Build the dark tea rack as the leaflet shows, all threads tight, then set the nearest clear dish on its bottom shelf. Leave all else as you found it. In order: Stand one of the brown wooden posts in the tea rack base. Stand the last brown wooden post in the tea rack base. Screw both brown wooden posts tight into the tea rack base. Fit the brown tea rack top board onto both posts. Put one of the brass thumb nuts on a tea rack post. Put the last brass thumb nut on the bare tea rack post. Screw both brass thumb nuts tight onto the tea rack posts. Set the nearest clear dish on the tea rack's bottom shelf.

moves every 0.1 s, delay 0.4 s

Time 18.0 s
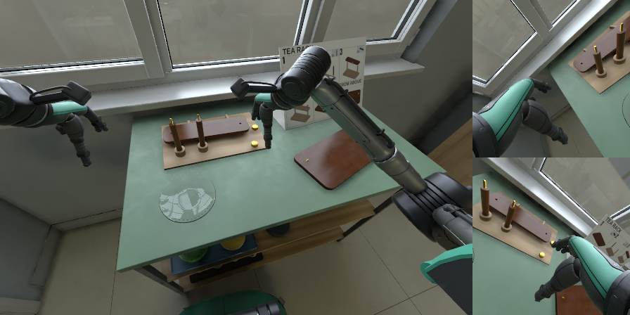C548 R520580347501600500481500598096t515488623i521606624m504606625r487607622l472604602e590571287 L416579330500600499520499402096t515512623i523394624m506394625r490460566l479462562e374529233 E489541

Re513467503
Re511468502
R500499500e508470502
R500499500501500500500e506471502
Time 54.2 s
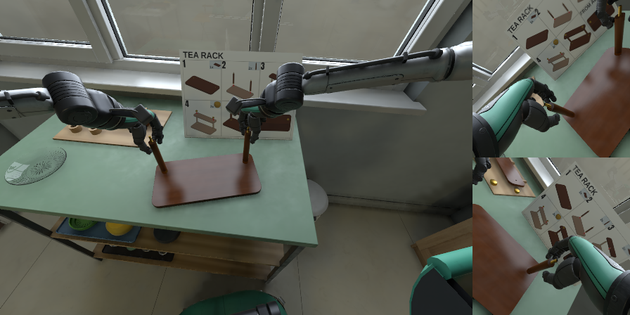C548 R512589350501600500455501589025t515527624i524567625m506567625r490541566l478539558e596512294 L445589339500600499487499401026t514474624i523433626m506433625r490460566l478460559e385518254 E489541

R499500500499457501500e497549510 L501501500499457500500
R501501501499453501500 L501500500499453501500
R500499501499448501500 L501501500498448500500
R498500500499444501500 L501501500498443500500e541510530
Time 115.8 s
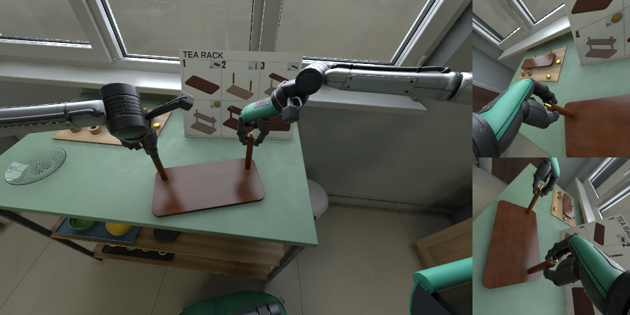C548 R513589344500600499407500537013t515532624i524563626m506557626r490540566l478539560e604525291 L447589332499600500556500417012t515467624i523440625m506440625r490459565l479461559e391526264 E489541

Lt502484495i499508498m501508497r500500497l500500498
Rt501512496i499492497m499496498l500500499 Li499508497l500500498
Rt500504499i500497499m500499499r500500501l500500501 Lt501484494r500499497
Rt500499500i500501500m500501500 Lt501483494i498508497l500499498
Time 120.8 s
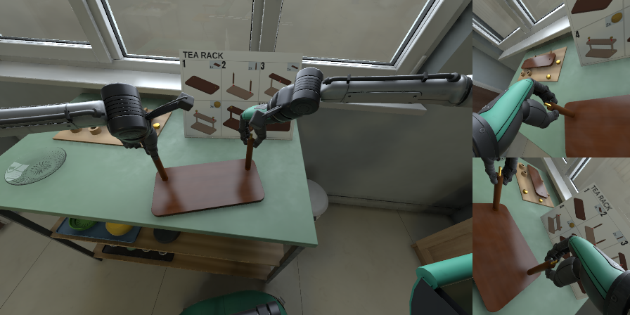C548 R513590344500600500437500578008t512534623i524559625m506556624r490543556l478542551e604522290 L447589332499600500556500417011t515466624i524440625m506441625r490457556l478458551e391526264 E489541

R499499499500503500500 Lt500481493i498510496
R499498500500503500500 Lt501479492i498511496m499511495
Rt510522491i497486494m500494497 Lt502477491i498512495m500512494
Li498512496
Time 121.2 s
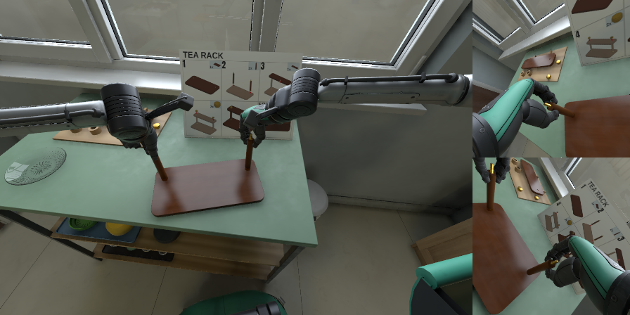C548 R513589344500600500442500581007t512534623i524559625m506555623r490543556l478542551e603522290 L447589332499600500556500417011t515466624i524440625m506440625r490457556l478458551e391526264 E489541

R500499499
L501499499
Rt511522491
R499499499500504500500
R499499499500508500500
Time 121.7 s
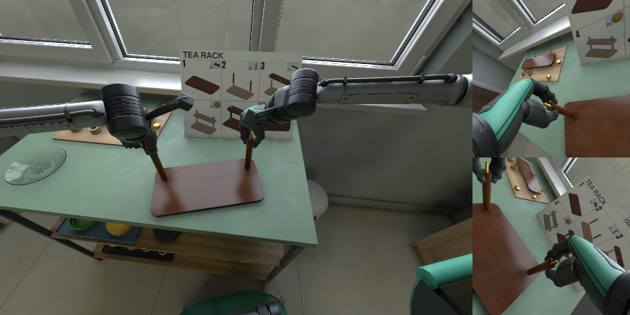C548 R513589344500600500444500583007t512534623i524559625m506554623r490543556l478542551e603522291 L447590332499600500556500417010t515465624i524441625m506440625r490457556l478458551e391526264 E489541

R499499499500510500500
R499498499500509500500
R499498499500506500500t512522491i496485494
Rt512522491m500497499
hold
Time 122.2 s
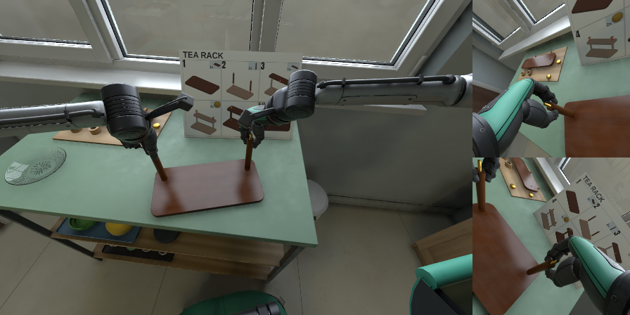C548 R513589343500600500449500586007t512534623i524559625m506554623r490543556l478542551e603522291 L447589332499600500556500417010t515465624i524441625m506440625r490457556l478458551e391526264 E489541

Rt512522491i497484494m500500501
Rt510517494i498488496
Rt503506499i500496499
Rt500499500i501500500m500500499
Rt500499500i500501500m500501500
Rt501499500i500502500m500503500
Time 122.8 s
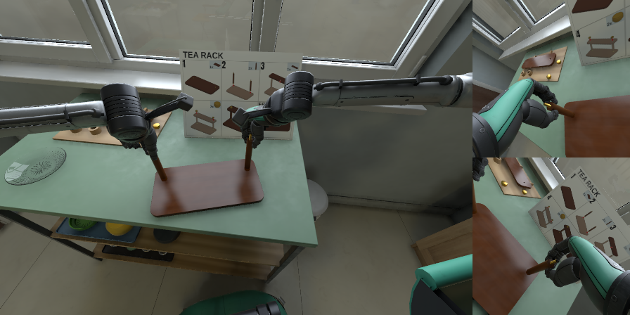C548 R513589343500600500457500590007t512534624i523560626m506551622r490543556l478542551e602522292 L447589332499600500556500417010t515465624i524441625m506440625r490457556l478458551e391526264 E489541

Rt501499500i499502500
Rm500503500
Rt501500499i500500499
R500500500t502501499
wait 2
R499500499t504500501i500502501m501505503r500497510l501497509
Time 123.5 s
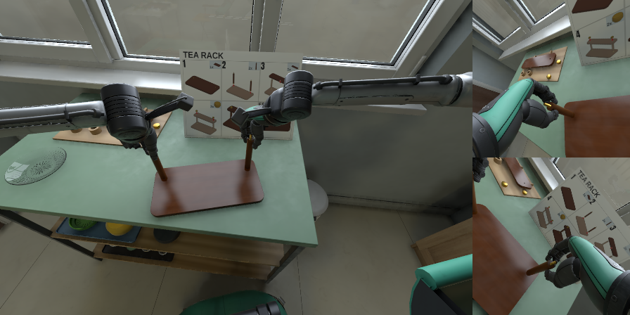C548 R513589343500600500457500590013t511530624i523563625m506555622r490543556l478542551e602522292 L447590332499600500556500417010t515465624i524441625m506440625r490457556l478458551e391526264 E489541

R498500498t503504500i500499500m500503502r500497509l501498507
Ri500499500r500499505l500499504
Rr500501498l500501498
hold
hold
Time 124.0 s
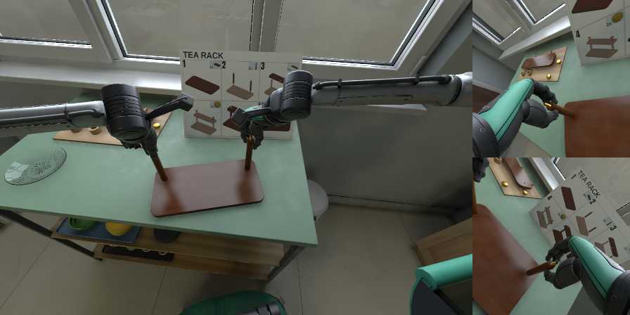C548 R513589343500600500456500590016t514529624i523563625m506557624r490541561l479539555e602522292 L447590332499600500556500417010t515465624i524441625m506440625r490457556l478458551e391526264 E489541

Rt502509498i500497499m500496499
Rt503518495i499493498m500492497r500500499l500500499
Rt504528489i498488496m499487494r500501498l500501498 Lt503477491i497513495
Rt504531486i498488495m499486492r500500497
Rt504531486i498487495m499484492r500501497l501501498
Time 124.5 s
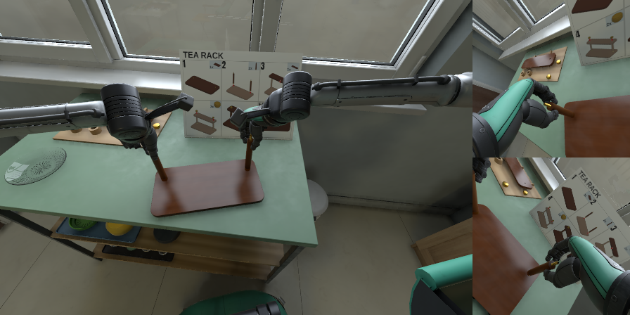C548 R512589343500600500456500590015t514530624i523562625m506559624r490541561l479540556e601522292 L447590332499600500556500417010t515465624i524441625m506440625r490457556l478458551e391526264 E489541

Rt505530487l500501498
Rr500501498l500501498
Ri498486495m501486493
hold
hold
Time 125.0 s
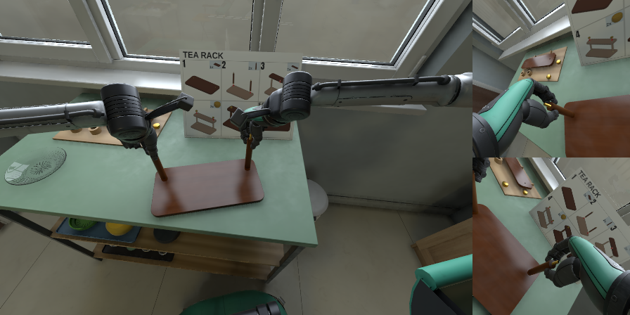C548 R513589343500600500456500590009t514534623i523559624m505557624r490541558l478541553e601522292 L447589332499600500556500417010t515465624i523441625m506440625r490457556l478458551e391526264 E489541

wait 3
R498499499499503500500e495496503
R498499499499507501500e495494503
R497499499500508501500
R497500498500508500500
R497500498500508500500
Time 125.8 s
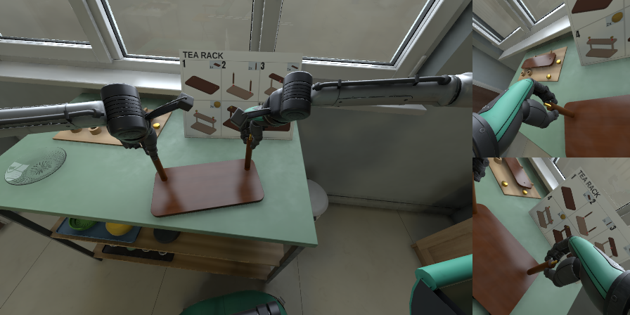C548 R513589343501600501457500590009t515534624i524559625m505556624r490542557l478542551e601522292 L447589332499600500556500417010t515465624i523441625m506440625r490457556l478458551e391526264 E489541

R498500498500509500500
R498500498499509501500
R498500499499509500500
R498500499499508500500
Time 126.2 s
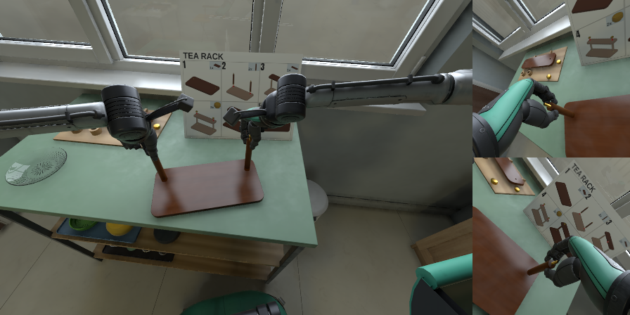C548 R513590344500600501466500594009t514534624i525558624m505556625r490542557l478542551e600521294 L447590332499600500556500417010t515465624i523441625m506440625r490457556l478458551e391526264 E489541

R498500499500508500500
R498500499500509501500
R498500499499509501500
R498500499499509500500t509530487m499484491r499501499
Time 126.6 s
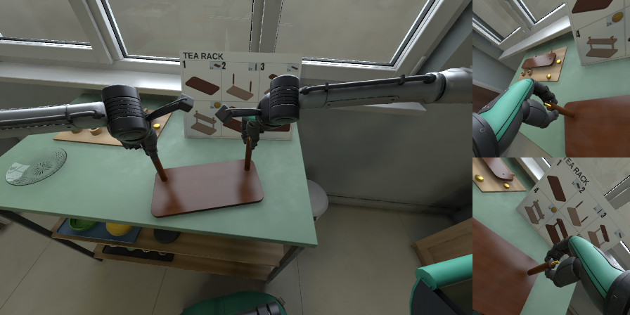C548 R512590343501600500479500598009t512534623i524558624m506557625r490542557l478542551e597521295 L447590332499600500556500417010t515465624i523441625m506440625r490457556l478458551e391526264 E489541

R498500498500508500500
R499499499500505500500
R499499499t511529487i496482493m504486493
hold
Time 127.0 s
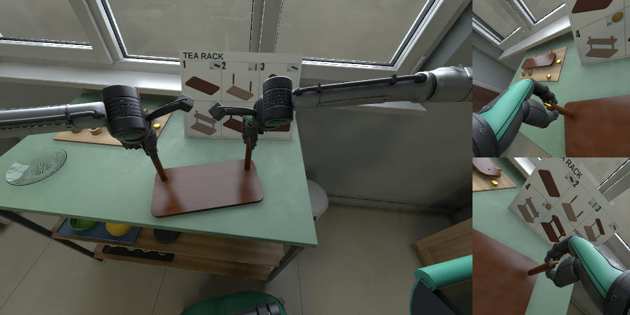C548 R512590343500600500491500600008t510534623i524557624m506558625r490542557l478542551e595521297 L447590332499600500556500417010t515465624i523441625m506440625r490457556l478458551e391526264 E489541

Ri495480491m503488494
Ri493478489m502493496
Rt504514495i495488495m500497498 Lt501489496i499507497m500506497
Rt496500500i498499500m497500500 L503499500500501499500t501500500i501500500m500501500
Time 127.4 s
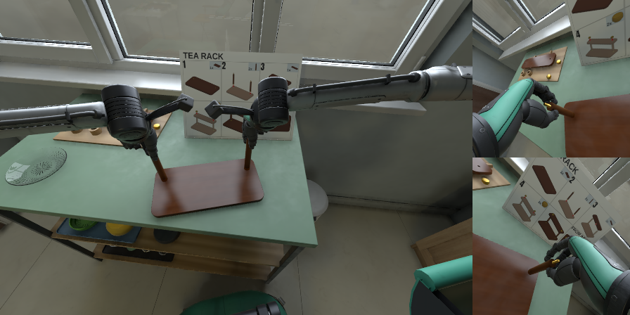C548 R512590343500600500497500600003t510537623i525559625m502552622r490543556l478542551e594521298 L447590332499600500556500417010t515465624i523441625m506440625r490457556l478458551e391526264 E489541

Rt498499500i499500500m498501500 Lt500501500i500499500m500499500
Rt499498500i499501500m499502500 Lt500502500i500498500m500498500
Rt500498499i499501499m499503500 Lt500502500i499498500
Rt500497500i499501500m499505501r500500501 Lt500503500i500497500m500499499
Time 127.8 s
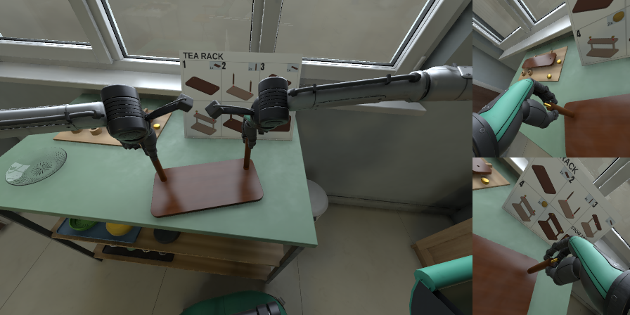C548 R512590343500600500497500600001t512538623i528561625m504548621r490543556l478542551e594521298 L447590332499600500556500417011t515466624i524440625m506440625r490457556l478458551e391526264 E489541

Rt502491501i498506500m499515503r500499502l500499501 Lt500508500i500493500m500494499r500501504l500501503
Rt503490501i498508499m501521503r500498506l501497504 Lm501493499
Ri496508499m504522503r500499504l501498506 Lr500502507l501502506
Rt502495501i498503500m504511502r501497504 Lm500498500r500500504l501501503
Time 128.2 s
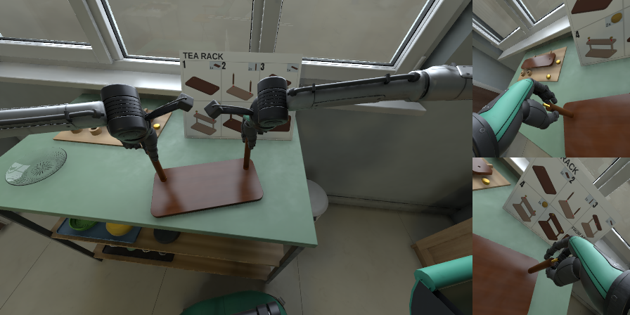C548 R512590343500600500497500600006t511536623i528564625m502550621r490543556l478542551e593521298 L447590332500600500556500417016t515468624i523438625m506436626r490457556l478458551e391526264 E489541

Ri499498501m503500501r501498503l500500503 Lm500501500r500499503l500500503
Rr500499503l500500502 Lr500500502l500500502
R500499500m501496500r500500502l500500502 L500499500r500500502
R500494500r500500502 L500494500
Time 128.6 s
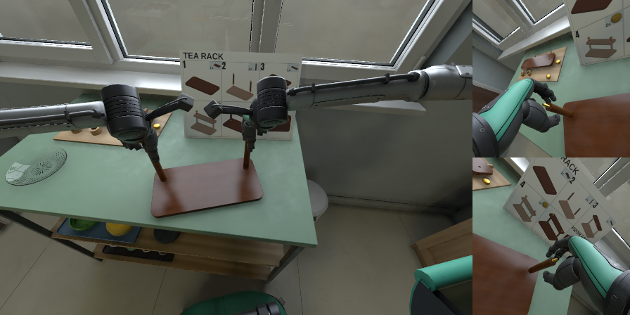C548 R512590343500600500497500600031t514526624i524572625m504573625r490541561l479539556e593521298 L447590332500600500556500417030t514475624i524432625m506429625r490459561l478460555e391526264 E489541

R500485500r500500502 L500487500r500501501l501500501
R501471499r500501501e503487496 L500474499r500501501
R502461499r500501501e504483493 L498465500e500494498
R505465500500495500500 L488465509500503500500r500501501l500501501e496486492
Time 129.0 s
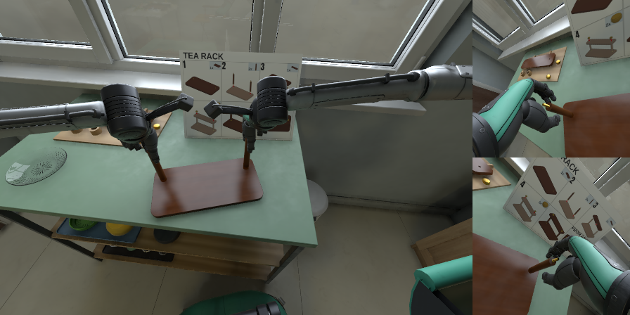C548 R512589343500600500497500600031t515524625i524569626m506570626r490539564l478539559e593521298 L447590332500600500556500417030t514476624i524431625m506431625r490458564l478460558e391526264 E489541

R509476501500489500500 L476473520500507500500e493487488
R512488502500484500500 L466485529500509500500
R513494502499482500500 L462495533500510500500
R514497502500481500500 L459499535500510500500
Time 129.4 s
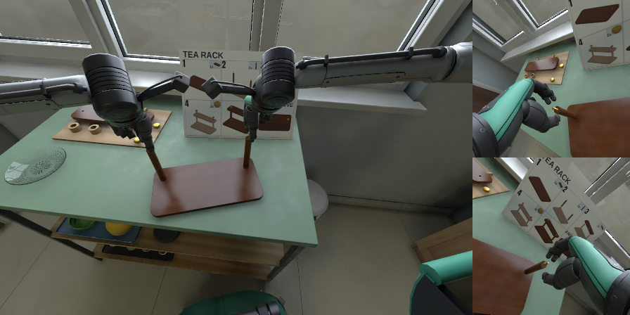C548 R512577343500600500496500600030t515524625i524569626m507569626r490540566l478540559e594516296 L447578332500600500556500417030t514476624i524431625m506431625r490459565l479460559e390524263 E489541

R514498502500481500500 L458500535501511500500
R514499501500481500500 L458499534501511500500
R515498501499481500500 L458500534501510500500
R515499501499481500500 L459500534501510500500e504502507
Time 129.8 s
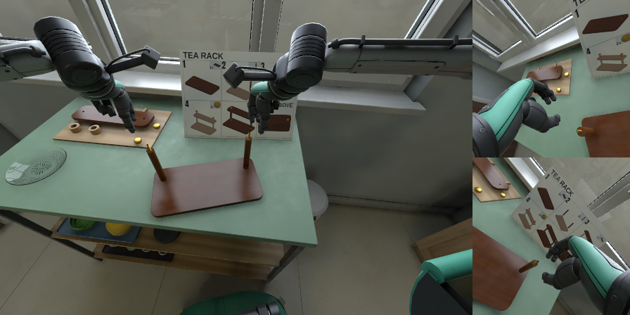C548 R517573344500600500474500597030t515524625i524569626m507569626r490540566l478540559e602517291 L433573344500600499544499410030t514476624i524431625m506431625r490460566l478461560e387521258 E489541

R515498502500481500500 L460500534501511500500
R514499502500481500500 L462499532501510500500
R514498502500481500500 L466500528501508500500
R515498501500481500500 L476500521501506500500
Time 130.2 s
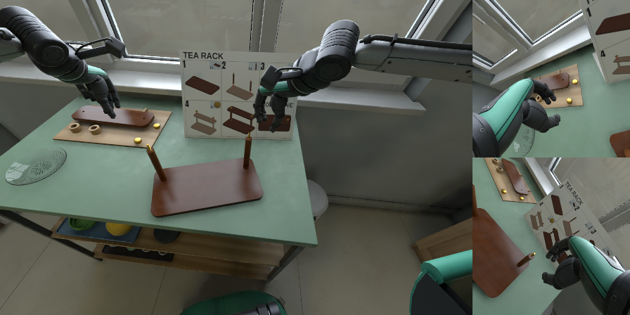C548 R523572344500600500449500586030t515524625i524569626m507569626r490540566l478540559e609520284 L416573358500600499531499405030t514476624i524431625m506431625r490460566l478461560e386524258 E489541

R515498501500481500500 L485501513501504501500
R515498501500481500500e504500496 L494500506
R514498502500481500500
R514498502500481500500 L500500500
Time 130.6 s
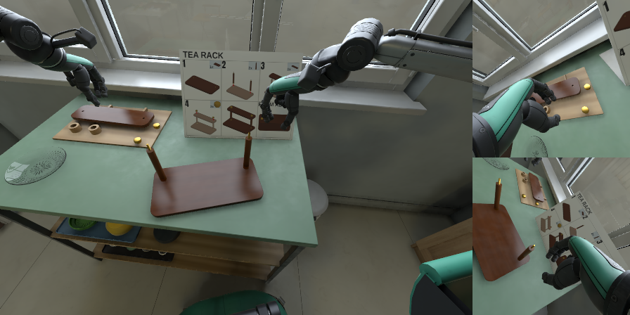C548 R529571345500600500428500570030t515524625i524569626m507569626r490540566l478540559e614523279 L401573370500600499518499402030t514476624i524431625m506431625r490460566l478461560e389525262 E489541

R514500501500481500500
R514498501500481500500
R514498501500481500500
R513498501500482500500
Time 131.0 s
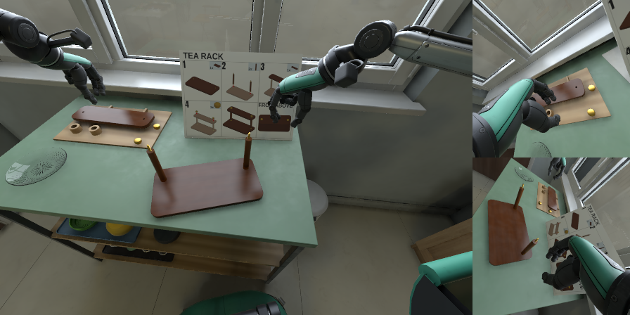C548 R534571346500600500412500548030t515524625i524569626m507569626r490540566l478540559e615524277 L399573373500600500515500401030t514476624i524431625m506431625r490460566l478461560e391526265 E489541

R512498501500484500500
R509499501499488500500
R505500501499492500500
R502500500
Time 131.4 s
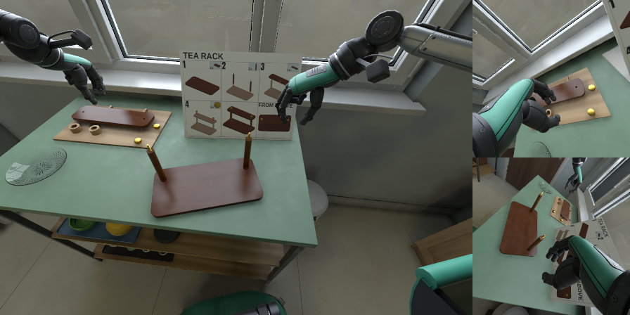C548 R540570346500600500403500523030t515524625i524569626m507569626r490540566l478540559e615525277 L399574373500600500516500401030t514476624i524431625m506431625r490460566l478461560e391526265 E489541

hold
hold
hold
B500503498
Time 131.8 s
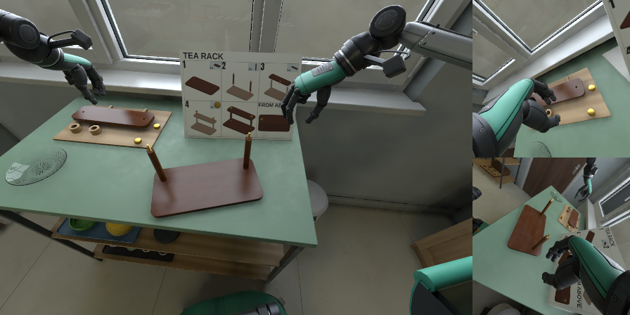C548 R543570346499600499400499508030t515524625i524569626m507569626r490540566l478540559e614526279 L399574373500600500516500401030t514476624i524431625m506431625r490460566l478461560e391526265 E489541

B502511494
B504522487
B507534480
B509545474
B511554469
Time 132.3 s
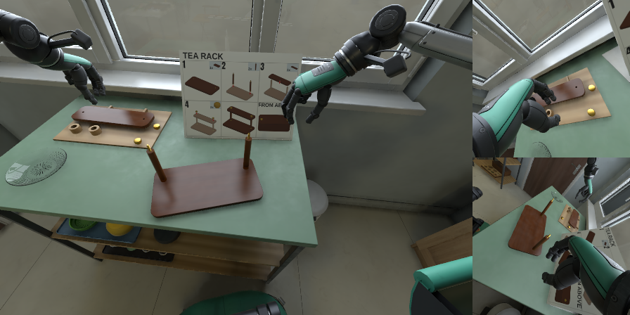C548 R543570346499600499400499508030t515524625i524569626m507569626r490540566l478540559e613526280 L399573373499600500516500401030t514476624i524431625m506431625r490460566l478461560e391526264 E489541

B512561465
B513566461
B514568460
B514568460
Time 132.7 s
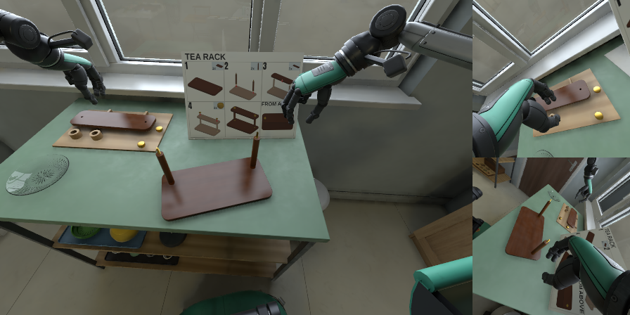C548 R543570346499600499400499508030t515524625i524569626m507569626r490540566l478540559e615526281 L399573373499600500516500401030t514476624i524431625m506431625r490460566l478461560e393526264 E489541

B513565462
B512561464
B511554469
B509545474
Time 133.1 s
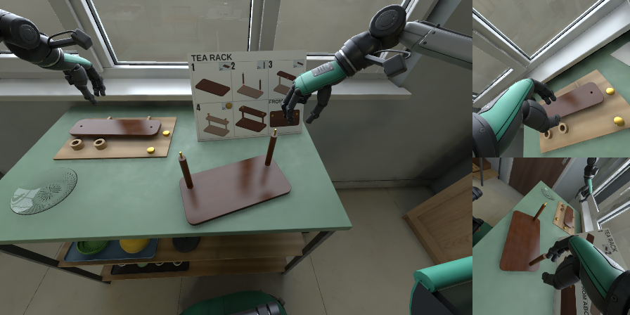C548 R543570346500600499400500508030t515524625i524569626m507569626r490540566l478540559e616526281 L399573373500600500516500401030t514476624i524431625m506431625r490460566l478461560e394527263 E489541

B506533481
B504522487
hold
hold
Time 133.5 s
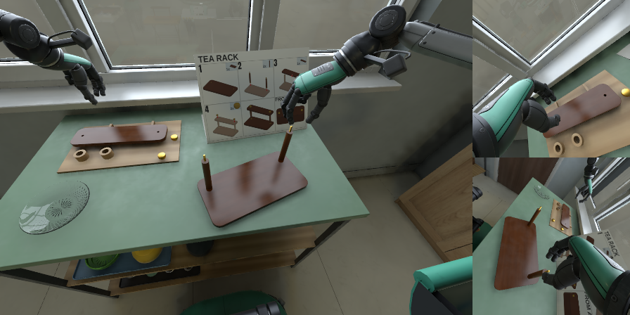C548 R543570346500600499400500508030t515524625i524569626m507569626r490540566l478540559e616526281 L399574373500600500516500401030t514476624i524431625m506431625r490460566l478461560e394526264 E489541

hold
hold
hold
hold
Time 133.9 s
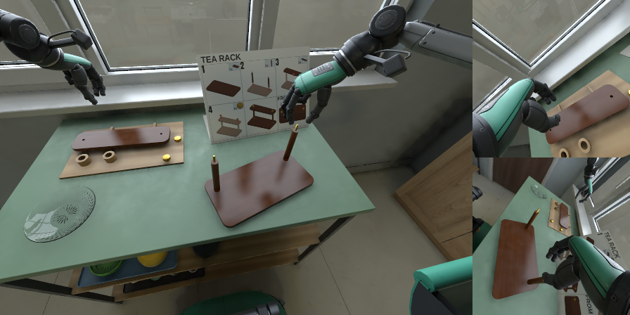C548 R544570346500600499400500508030t515524625i524569626m507569626r490540566l478540559e614526279 L399574373500600500516500401030t514476624i524431625m506431625r490460566l478461560e392526265 E489541

hold
hold
hold
hold
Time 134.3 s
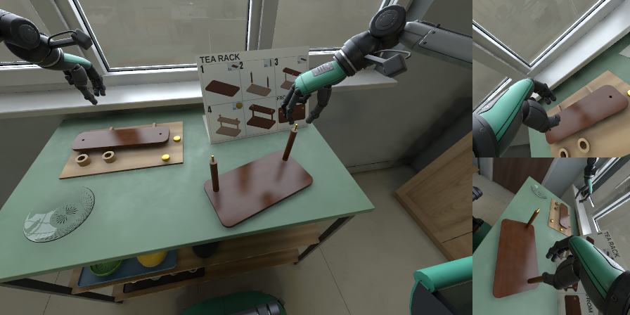C548 R543570346500600499400500508030t515524625i524569626m507569626r490540566l478540559e614526279 L399574373500600500516500401030t514476624i524431625m506431625r490460566l478461560e391526265 E489541

hold
L500506500t501506500i500493500m500493500
L501513500t501512500i500487500m500488500
L502526501t500517500i500483500m500484500
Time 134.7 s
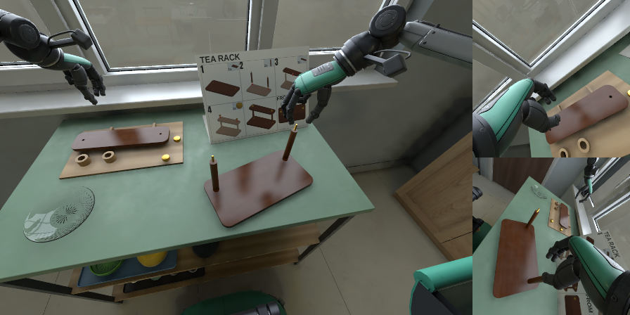C548 R543570346500600499400500508030t515524625i524569626m507569626r490540566l478540559e613526279 L399573373500600500516500401030t514476624i524431625m506431625r490460566l478461560e391526265 E489541

L502537501t500518500i500483500m500483500
L502544501t500518500i500483500m500482500
L502542501t500518499i500484500m500482500
L502531501500501500500t500515499m500485501
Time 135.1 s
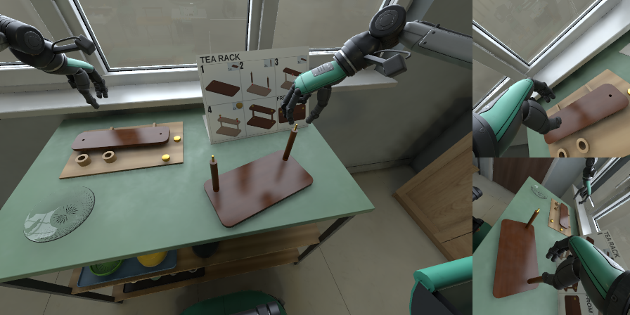C548 R543570346500600499400500508030t515524625i524569626m507569626r490540566l478540559e614526279 L399577373500600500516500401046t515483624i524422625m506422625r490460566l478461560e391528265 E489541

L502519501i500494500
L501508501i500496499m500496500e502500502
L500504500
hold
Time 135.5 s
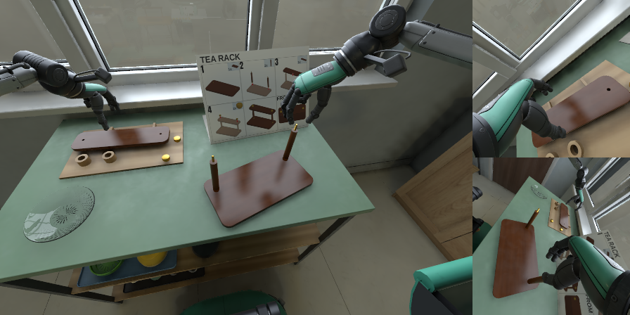C548 R543570346500600499400500508030t515524625i524569626m507569626r490540566l478540559e614526279 L400594373500600500516500401092t515506624i524400625m506400625r490460566l478461560e392534266 E489541

hold
hold
hold
hold
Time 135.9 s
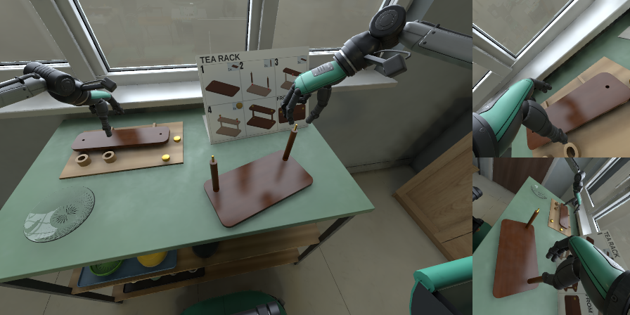C548 R543570346500600499400500508030t515524625i524569626m507569626r490540566l478540559e614526279 L400598374500600500515500401096t515512623i524395624m507393625r490460566l478461560e393536267 E489541

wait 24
L501500499
L503501495
L506501488
L512502478
L517503469
L520504464500499499500
L519504465
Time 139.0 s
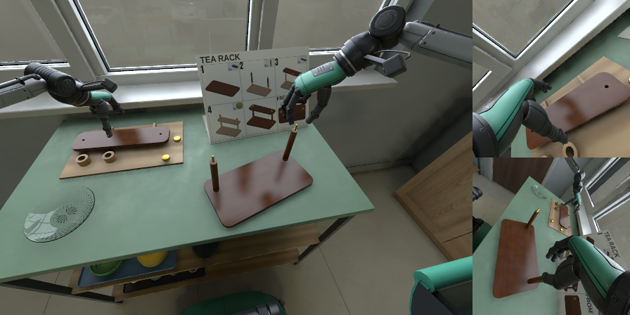C548 R543570346500600499400500508030t515524625i524569626m507569626r490540566l478540559e614526279 L401598373500600500515500401096t515512623i524394624m507393625r490460566l478461560e392536266 E489541

L515504474
L509502484
L504501492e497496495
L502500496
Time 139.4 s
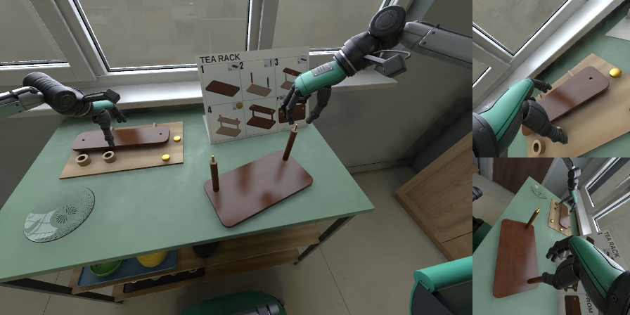C548 R543570346500600499400500508030t515524625i524569626m507569626r490540566l478540559e614526279 L407599362500600500515500401096t515512623i524394624m507393625r490460566l478461560e385535258 E489541

hold
hold
hold
hold
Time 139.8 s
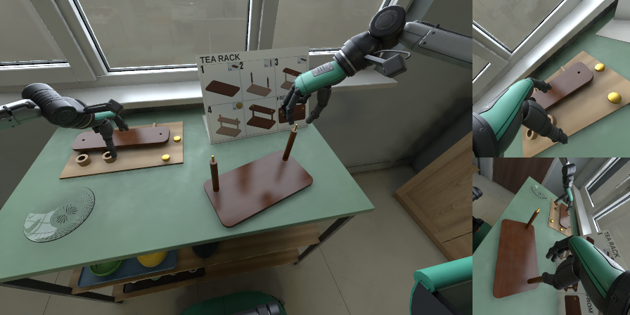C548 R543570346500600499400500508030t515524625i524569626m507569626r490540566l478540559e614526279 L411600354500600500516500401096t515512623i524394624m507393625r490460566l478461560e382535252 E489541

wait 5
L501501500
L502505499
L504510499500499500500
L505516499500498500500
L506521499500497501500
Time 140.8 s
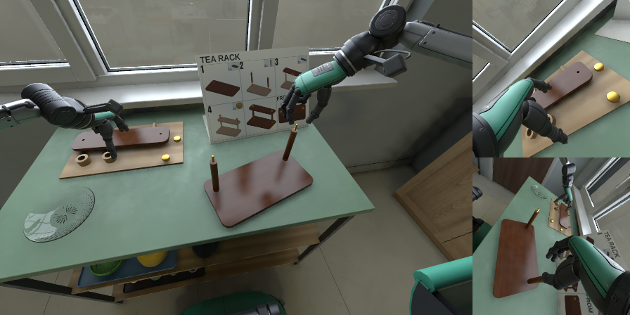C548 R543570346500600499400500508030t515524625i524569626m507569626r490540566l478540559e614526279 L411600354500600500516500401096t515512623i524394624m507393625r490460566l478461560e382534252 E489541

L504522499
L503520499
L501518499
L500518500
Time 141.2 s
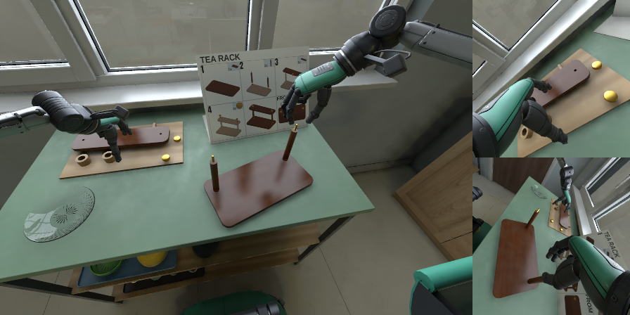C548 R543570346500600499400500508030t515524625i524569626m507569626r490540566l478540559e614526279 L413605354500600500517500402096t515512623i524394624m507393625r490460566l478461560e383536253 E489541

L500517499
L499516500
L499516499498500499500m500496501
hold
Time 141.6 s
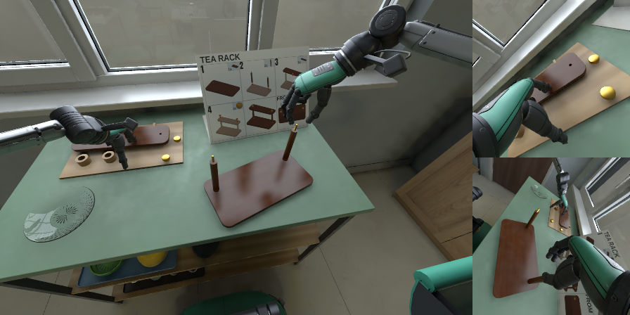C548 R543570346500600499400500508030t515524625i524569626m507569626r490540566l478540559e614526280 L414613353500600500519500402096t515512623i524394624m506395625r490460566l478461560e384539255 E489541

Lm501495501
Lm501494501
Lm501493502
hold
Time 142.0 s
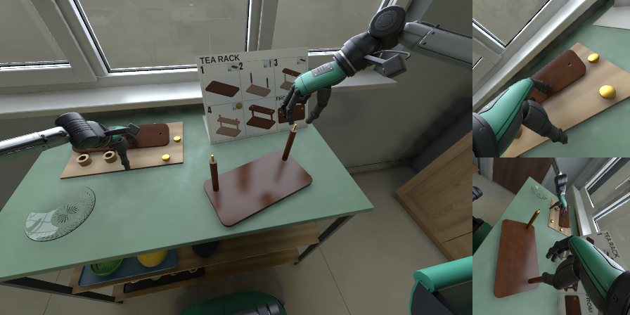C548 R543570347499600500400499508030t515524625i524569626m507569626r490540566l478540559e613526280 L414614355499600504519504402096t515512623i524395624m506397624r490460566l478461560e384541256 E489541

Lm501492502
Lm502491501
hold
Lm502490500
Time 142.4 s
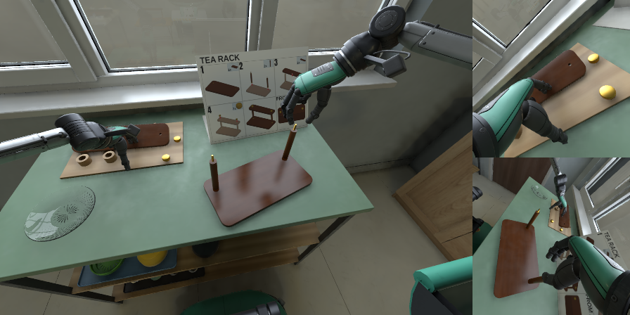C548 R543570346499600500400500508030t515524625i524569626m507569626r490540566l478540559e613526280 L414614355499600505519505402096t515512623i524395624m506397625r490460566l478461560e383541255 E489541

Lm502490500
Rt500496500i500504500m500504500 Lt500490501i500508501m501502500
Rt500494500i500506500m500506500 Lm500504500
Lt500491501i500507500
Lt500493500i500505500m500508501
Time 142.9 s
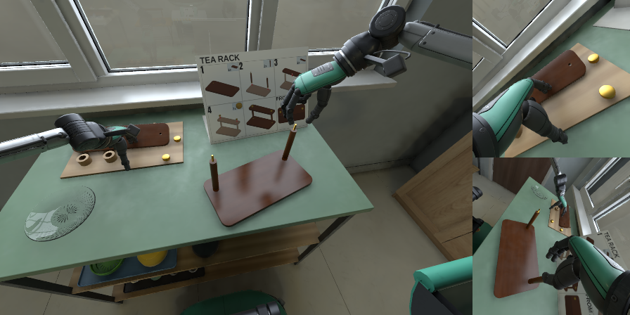C548 R543570347499600500400499508030t515524625i524569626m507569626r490540566l478540559e613526281 L414614355499600505519505402096t515512623i524395624m506396626r490460566l478461560e383541255 E489541

Lt500493500i500505500m500509502
Lt500493500i500506500m500509502
Lt500493500i500506500m500509502
Lt500492500i500506500m500507501
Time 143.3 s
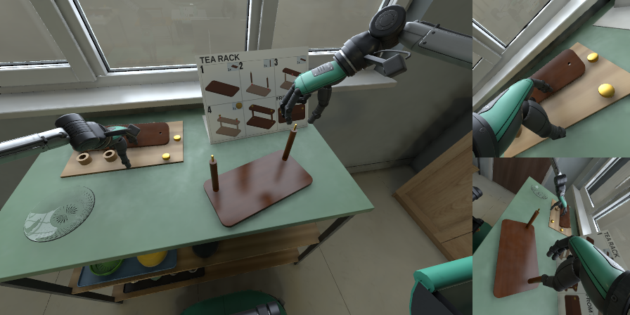C548 R543570346500600500400500508040t514519625i524574626m507575626r490540566l478540559e613526280 L414615355499600505519505402089t515503624i524403625m506394623r490460566l478461560e384541255 E489541

L499504499t500493500i500506500m500506501
L499496500t500494500i500506500m500506501
L500486501t500496500i500505500m500505500e499491500
L501478501t500496500i500505500m500505500e498488499
